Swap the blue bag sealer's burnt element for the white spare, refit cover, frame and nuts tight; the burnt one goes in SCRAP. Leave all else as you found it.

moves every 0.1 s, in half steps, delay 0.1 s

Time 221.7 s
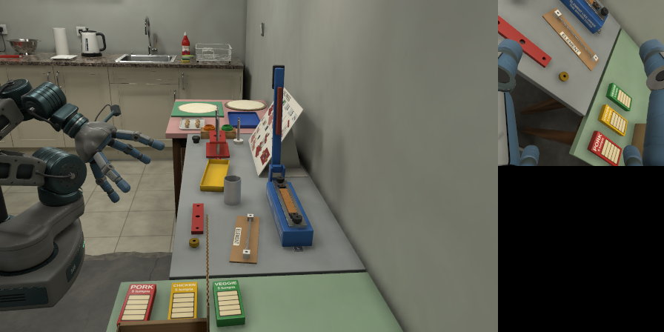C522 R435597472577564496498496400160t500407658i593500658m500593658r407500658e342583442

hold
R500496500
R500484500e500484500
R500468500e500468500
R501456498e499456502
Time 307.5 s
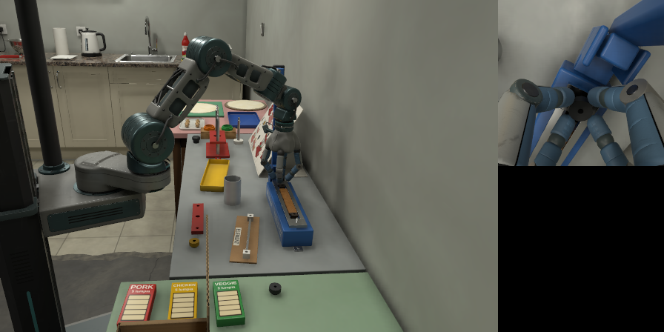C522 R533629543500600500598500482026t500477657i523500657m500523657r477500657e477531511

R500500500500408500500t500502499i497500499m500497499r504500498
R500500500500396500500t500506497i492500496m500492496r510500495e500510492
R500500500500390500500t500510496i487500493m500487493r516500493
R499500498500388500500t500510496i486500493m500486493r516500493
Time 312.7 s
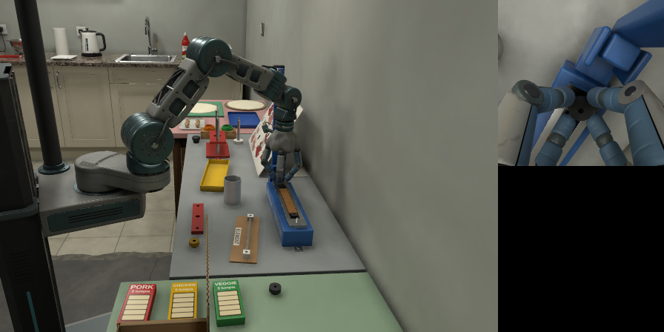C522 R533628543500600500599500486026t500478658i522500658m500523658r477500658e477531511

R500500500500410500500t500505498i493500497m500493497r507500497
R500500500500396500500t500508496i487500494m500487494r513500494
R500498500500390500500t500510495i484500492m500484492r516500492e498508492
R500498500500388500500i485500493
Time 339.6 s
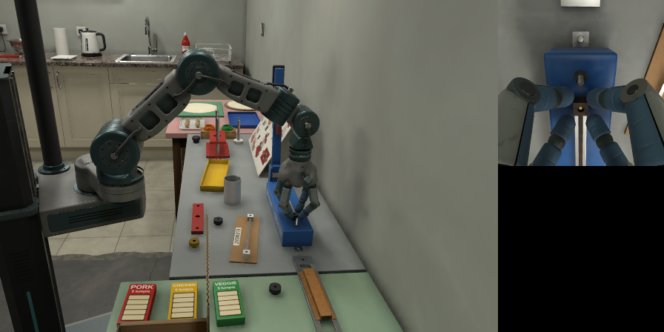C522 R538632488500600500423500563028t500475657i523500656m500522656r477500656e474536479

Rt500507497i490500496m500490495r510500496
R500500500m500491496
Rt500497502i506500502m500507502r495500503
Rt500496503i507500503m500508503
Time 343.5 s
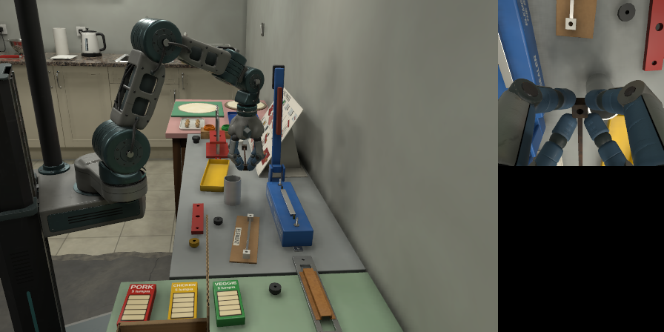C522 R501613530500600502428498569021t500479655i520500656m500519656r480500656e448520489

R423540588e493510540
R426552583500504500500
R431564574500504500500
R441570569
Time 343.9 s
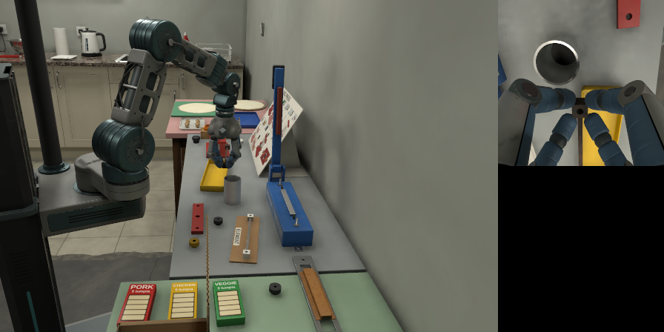C522 R484621549500600502431499572021t500479655i520500656m500519656r480500656e446521498

R457558552502502501500
R470538533
R483518515
R495506505
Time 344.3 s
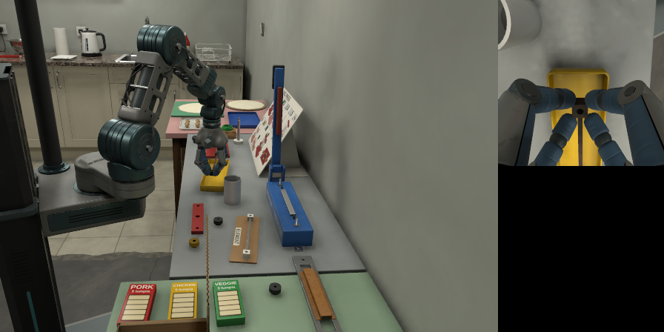C522 R474634561500600502432498573021t500479655i520500656m500519656r480500656e448525509

R500500500
hold
R502500501
R508504506
R513508511
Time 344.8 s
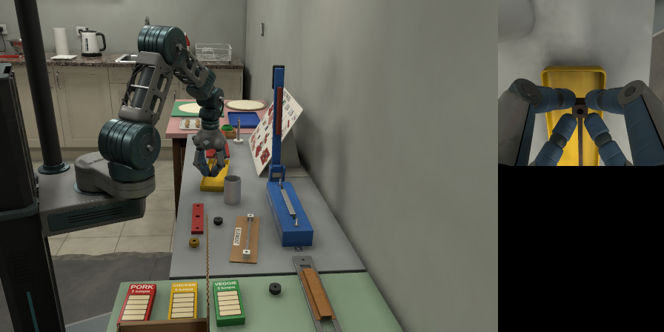C522 R473634562500600502432498573021t500479655i520500656m500519656r480500656e448525509

R510516507
R504524501
R502528499t500503499i492499496m499492496r509499496
R500528500
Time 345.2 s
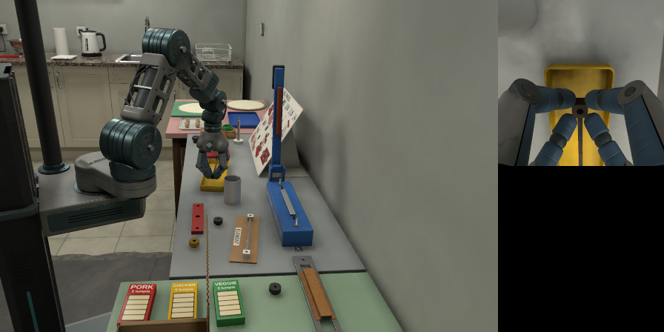C522 R475638563499600502432498573021t500479655i520500656m500519656r480500656e450527512

R500524500
R499520498t500504499i492499496m499492496r509499496
R500514500i492499497m499492497r509499496
R500508500i492499497m499492497r509499496
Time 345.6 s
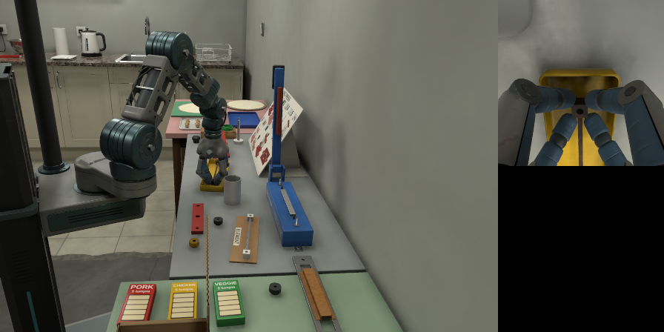C522 R475643563500600502432498573021t500478656i520500656m500519656r480500656e451529514

R500504500i492499496m499492496r509499496
Ri491499496m499492496r509499496
Ri491499496m499492496r509499496
Ri492499496m499492496r509499496
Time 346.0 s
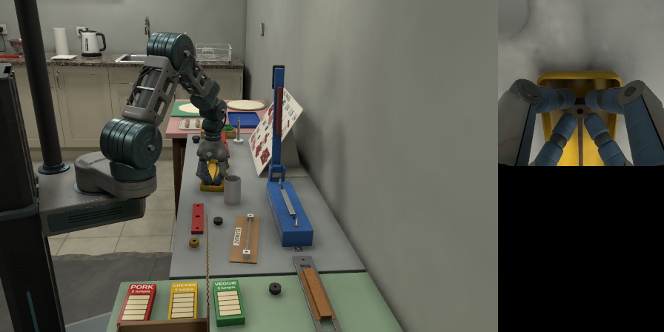C522 R475645563500600502432498573021t500478656i520500656m500519656r480500656e452530515

Rt500503499i494499497m499494497r507499497
Rt500501499i498500499m500498499r502500499
R500498500t500499500i501500500m500501500r499500500
hold
R500496500
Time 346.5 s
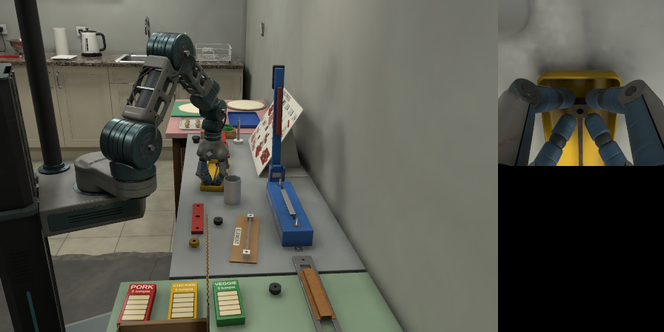C522 R475644563500600502432498573023t500477656i521500656m500520656r478500656e452530515

R500490500
R500482500
R500464500
R500440500e484484471
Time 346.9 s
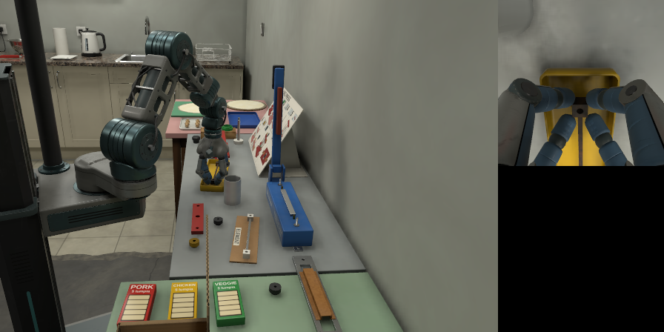C522 R475641563500600502432498573024t500477656i521500656m500520656r478500656e451529514

R500410500
R500392494m500499499
R509400466i501500500m500502500
R520424430498500501500t500499501i502500501m500503501r498500501
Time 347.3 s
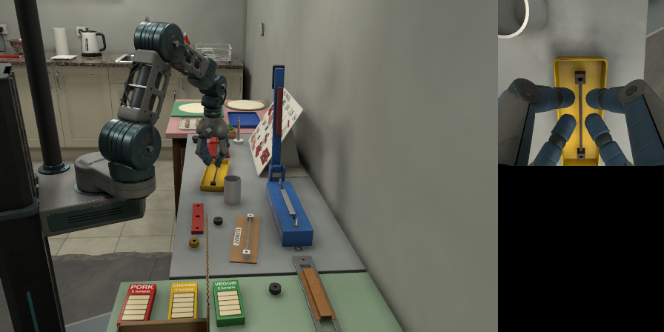C522 R476622562500600503432498573023t500477656i521500656m500520656r478500656e447523506

R529458396i503500501m500504501
R535486380t500499501i503500501m500503501r497500501
R535500376
R535500374498502499500t500499501m500502501
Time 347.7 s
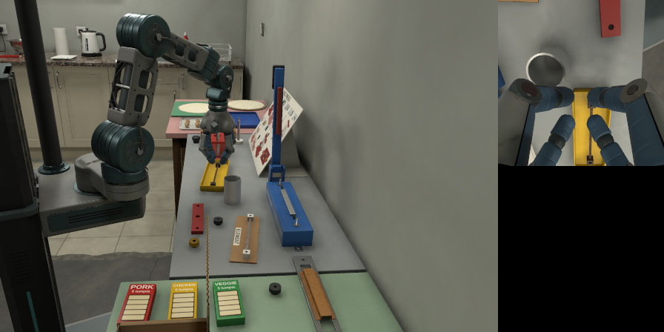C522 R482614540500600503432498573028t500476657i524500657m500523657r476500657e441518490

R535500374t500499500
R535500376496502501500
R535500376
R535502376
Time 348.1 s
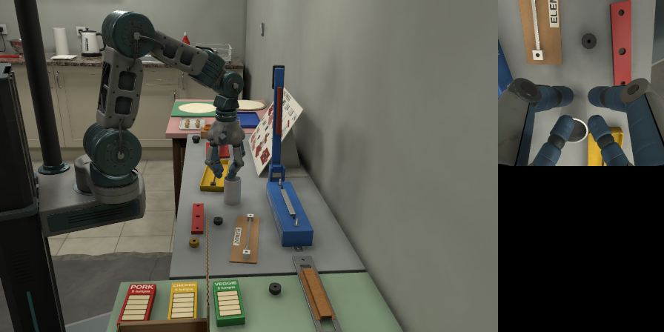C522 R490614512500600502433499574031t500475657i524500657m500525657r476500657e436516478

R535510376
R536518378498502499500e506514471
R535532382
R530542385
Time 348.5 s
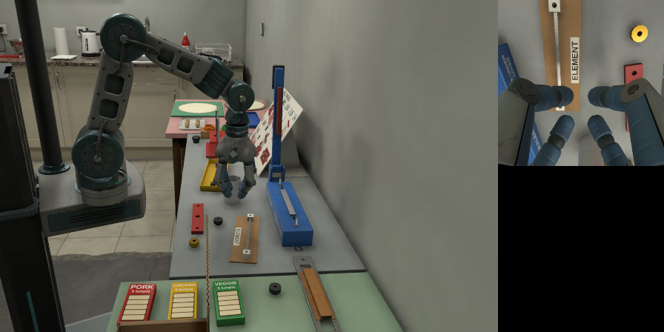C522 R497617486499600501433499575031t500475657i524500657m500525658r475500657e435518471

R532554393
R528558403498502499500
R520548424
R514534448
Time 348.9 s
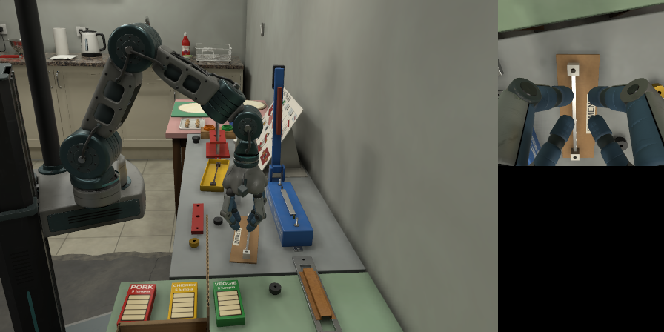C522 R503628463499600501434499575031t500475657i524500657m500525658r475500657e443522465

R509518474
hold
hold
hold
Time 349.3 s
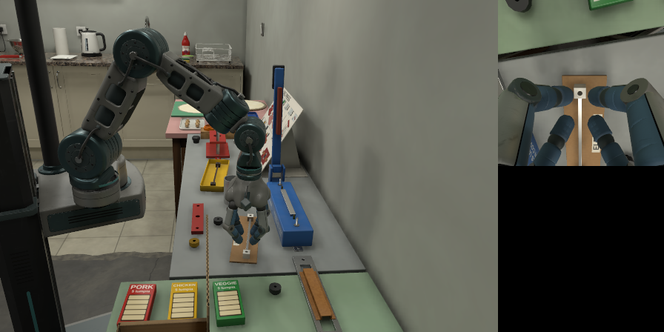C522 R505631458500600500434500575031t500475657i524500657m500525658r475500657e446524462

hold
hold
hold
R501500502
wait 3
R500522500
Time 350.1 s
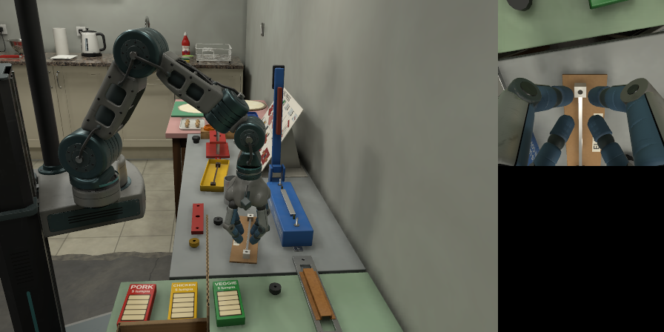C522 R505631459500600500434500575031t500475657i524500657m500525658r475500657e446524463

R502546501
R502556501
R502550501
R500532500
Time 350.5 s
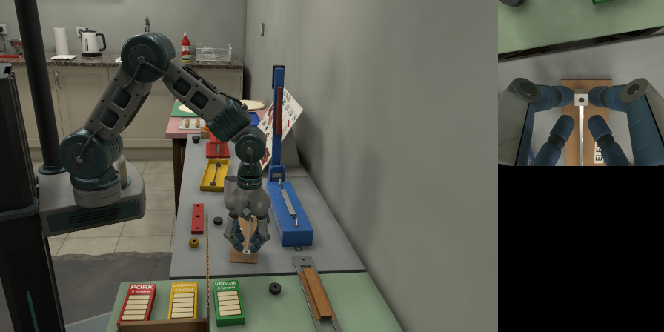C522 R505639459500600500434500575031t500475657i524500657m500525658r475500657e451527462

R500516500
hold
hold
hold
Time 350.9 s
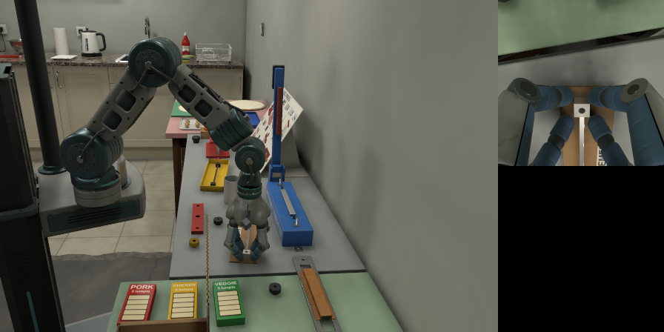C522 R505644459500600500434500575031t500475657i524500657m500525658r475500657e454529462

Rt500505500i496500500m500495500r504500500
hold
Rt500505500i496500500m500495500r504500500
Rt500505500i496500500m500495500r504500500
Rt500500499i501500500m500500499r502500500
Rt500503498i495500498m500494497r504500498
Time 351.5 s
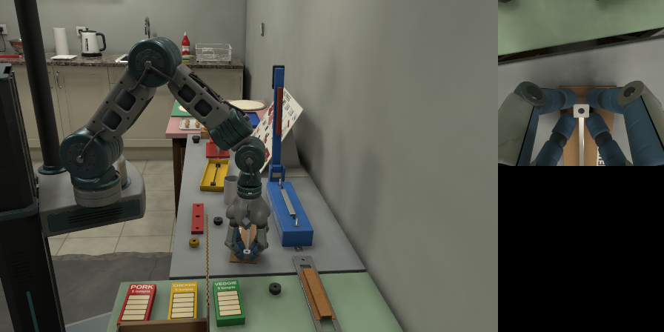C522 R505644459500600500434500575023t500479658i522500658m500521658r479500658e453529462

Rt500506497i491500496m500489495r508500496
Rt500509496i487500494m500486494r511500494
Rm500487494
hold
R500498500t500507497
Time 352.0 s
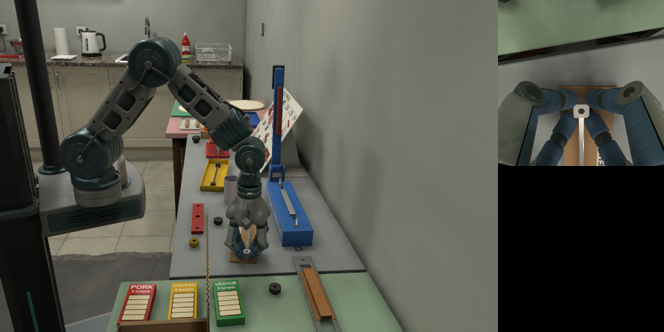C522 R505644459500600500434500575020t500480657i520500657m500520657r480500657e453529462

R500496500502500499500
R500492500504500499500
R500486500504500501500
R500478500
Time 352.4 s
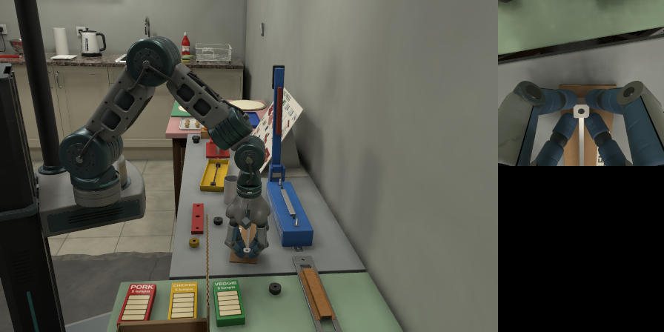C522 R505643459500600502434499575020t500480657i520500657m500520657r480500657e453528462

R500472500502500499500
R498470501
R498470501
R500476500
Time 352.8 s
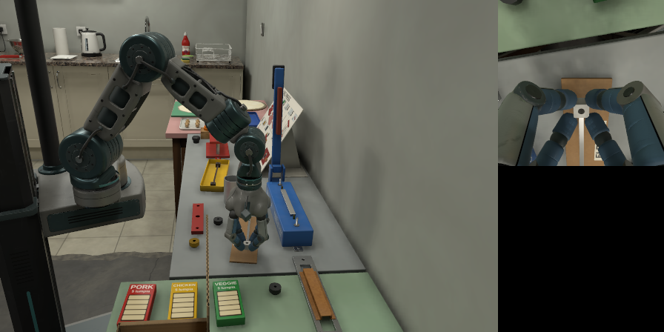C522 R505637459501600503434498575020t500480657i520500657m500520657r480500657e450526462

hold
hold
hold
hold
R517490516500498500500e505506505
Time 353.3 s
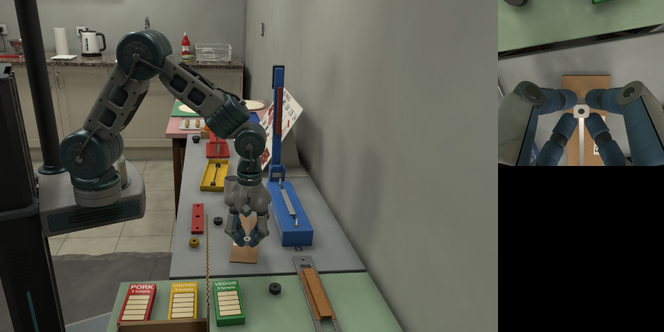C522 R505635459500600503434498575020t500480657i520500657m500520657r480500657e448525462

R539478535500494500500e516508514
R561468553500492500500
R575462568500490500500
R583456574500488500500
